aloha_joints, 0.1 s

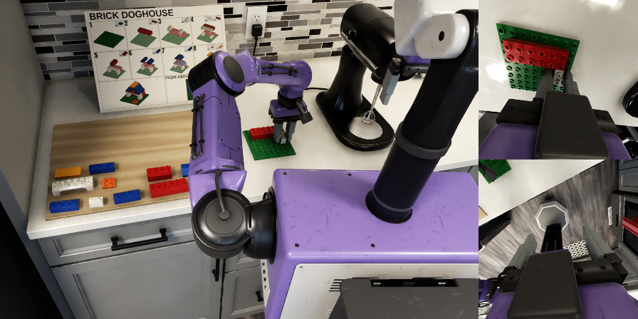R joints 169 35 48 110 4 -110 86, 361 -149 326, 0 0 -100, 0 -100 0, 94. L joints 113 7 47 71 -29 -76 80, 577 53 26, 0 0 -100, 22 -98 0, 26. Torso joints 765. Base. Camera -325 270 795, 72 -7 -69, -4 -100 7
[1.979, 0.115, 0.813, 1.235, -0.513, -1.324, 1.388, 0.28, 2.958, 0.619, 0.838, 1.925, 0.075, -1.918, 1.496, 1.00, 0.765, 0.000, 0.000, 0.000]

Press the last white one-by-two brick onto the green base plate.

[2.044, 0.152, 0.808, 1.292, -0.484, -1.345, 1.421, 0.28, 2.959, 0.619, 0.838, 1.926, 0.075, -1.918, 1.497, 1.00, 0.766, 0.000, 0.000, 0.000]
